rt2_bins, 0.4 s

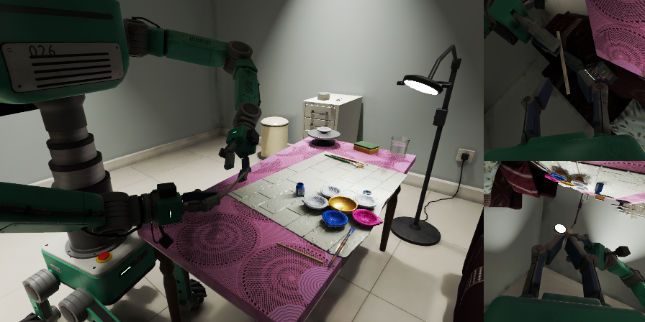R 501 -1 156, 61 78 -10, -79 62 0, 6. L 518 75 195, 28 -88 -39, 37 47 -80, 41. Camera 821 -470 480, -43 82 -38, 89 45 -3

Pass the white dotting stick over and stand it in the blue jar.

0 128 128 128 128 128 128 255 136 104 117 129 129 127 192
